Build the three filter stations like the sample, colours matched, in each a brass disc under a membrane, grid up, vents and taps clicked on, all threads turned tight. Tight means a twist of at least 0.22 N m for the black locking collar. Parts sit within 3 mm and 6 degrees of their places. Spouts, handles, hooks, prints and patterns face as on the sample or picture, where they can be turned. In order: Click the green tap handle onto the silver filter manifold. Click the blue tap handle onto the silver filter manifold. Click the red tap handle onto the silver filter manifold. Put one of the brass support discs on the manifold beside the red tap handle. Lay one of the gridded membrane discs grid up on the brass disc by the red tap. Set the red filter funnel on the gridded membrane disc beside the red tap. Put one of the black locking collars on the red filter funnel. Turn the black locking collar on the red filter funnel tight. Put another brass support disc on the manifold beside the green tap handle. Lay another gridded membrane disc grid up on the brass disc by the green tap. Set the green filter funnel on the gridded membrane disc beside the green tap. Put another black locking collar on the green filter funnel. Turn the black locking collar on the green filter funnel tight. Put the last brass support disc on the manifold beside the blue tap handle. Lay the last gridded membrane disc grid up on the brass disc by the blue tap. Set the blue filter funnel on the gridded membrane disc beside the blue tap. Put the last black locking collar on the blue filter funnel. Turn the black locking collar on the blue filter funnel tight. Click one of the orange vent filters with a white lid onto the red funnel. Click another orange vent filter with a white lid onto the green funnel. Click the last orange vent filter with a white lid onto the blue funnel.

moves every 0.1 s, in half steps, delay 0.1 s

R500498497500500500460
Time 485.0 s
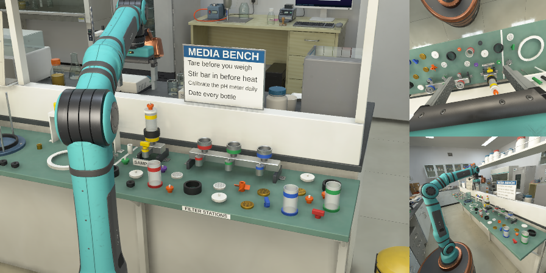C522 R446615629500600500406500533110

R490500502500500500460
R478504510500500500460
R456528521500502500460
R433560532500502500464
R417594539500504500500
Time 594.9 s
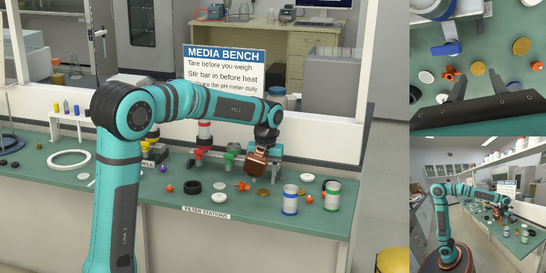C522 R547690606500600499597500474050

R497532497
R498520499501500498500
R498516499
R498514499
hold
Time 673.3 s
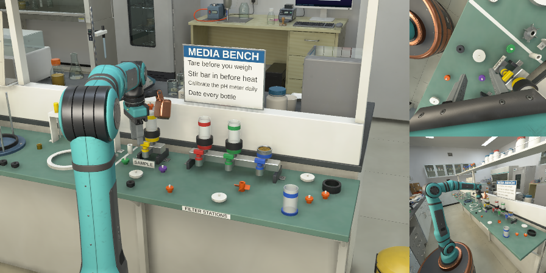C522 R439666639501600500454501589050

R336548502500470503500
R338550502500468503500
R343554500500470503500
R354560499500472503500
R388562499500480503500
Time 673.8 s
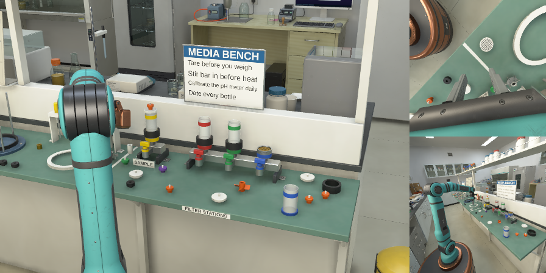C522 R405677639501600500435501576050

R426558500500486503500
R463540500
R486520498
hold
R501498498500500500500
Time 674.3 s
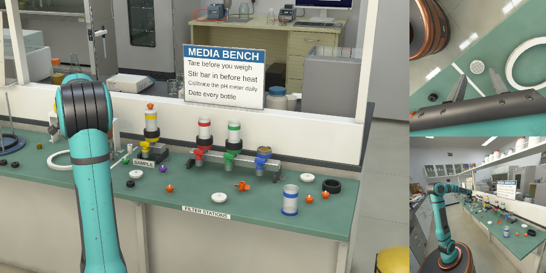C522 R392686639500600500429500571050

R501498498
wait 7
R504498498
R505498497
hold
hold
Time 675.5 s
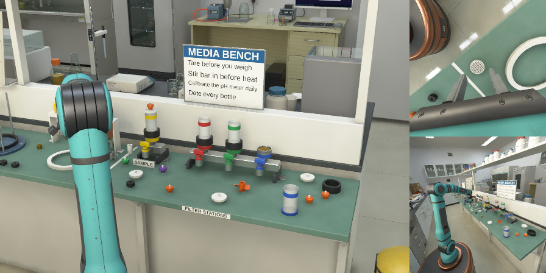C522 R393686639500600500429500571050

hold
R503520497
R503542497
R503552497
R500546497
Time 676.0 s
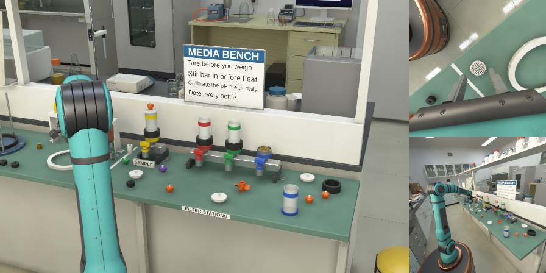C522 R393691638500600500429500571050

R500530497
R500522497
R503516497
R503512497
R501506498
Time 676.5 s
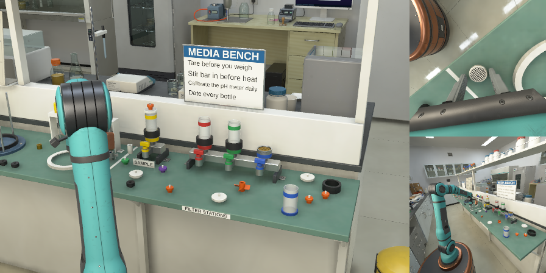C522 R393697638500600499429500571050

R501502498
hold
hold
hold
R500496497500500500488
hold
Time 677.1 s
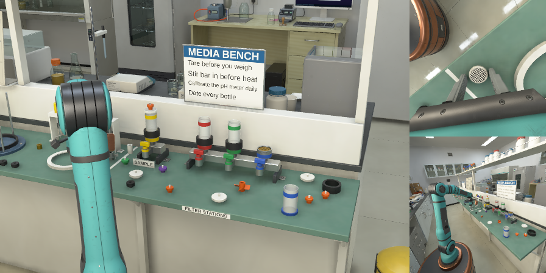C522 R393698638500600500429500571050

hold
R501498498502500501496
hold
hold
hold
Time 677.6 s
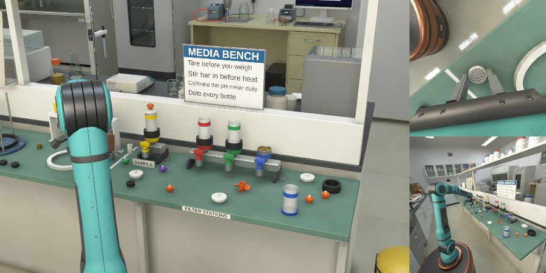C522 R393698638500600500429500571040

R501464498
R501428498
R503388497
R508372497500502500500
R531374498498506499500
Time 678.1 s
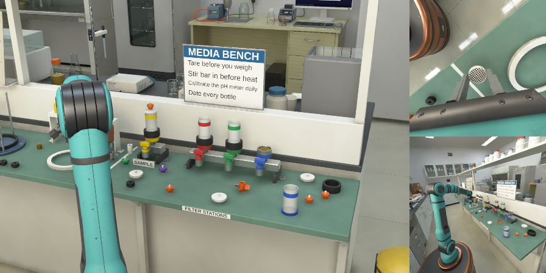C522 R393686638500600500429500571040

R562386498498512499500
R600408496500518500500
R629426497500522500500
R649440495501526498500
R656452496500530497500
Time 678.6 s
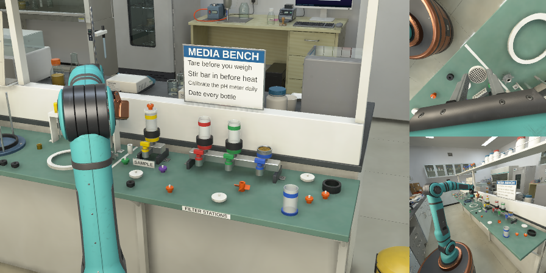C522 R410666638499600500437500578040

R659460496500530497500
R661462496501532498500
R661462496501530498500
R661462496500532500500
R661462496498530499500
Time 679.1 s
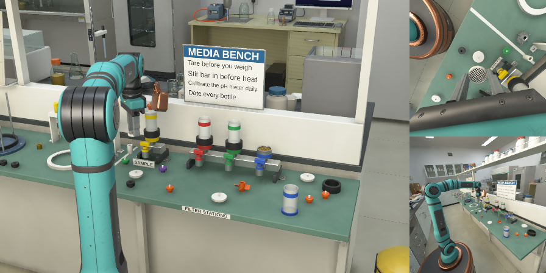C522 R443657638499600500456499590040

R660462497498530499500
R661462496500530497500
R661462496500530497500
R661462496500528497500
R660462497500528497500
